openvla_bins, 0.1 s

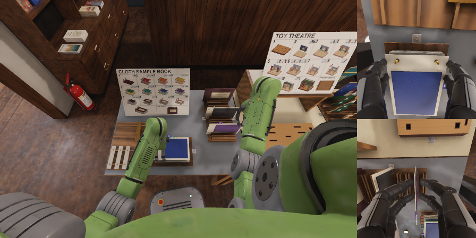R 331 11 777, 0 50 86, 1 86 -50, 12, tips 19 -14 146, 18 15 147, -18 14 147, -18 -14 146. L -95 160 821, -2 50 87, -1 -87 50, 124, tips 18 70 148, 18 -70 148, -18 -70 148, -18 70 148. Base. Head -10 60. Camera 1652, 0 -50 -87

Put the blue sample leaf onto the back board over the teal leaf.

128 128 128 128 128 128 25 128 128 128 128 128 128 128 128 128 128 128 128 128 129 129 128 128 128 220 128 128 128 128 128 128 128 128 128 128 128 128 128 128 128 128 128
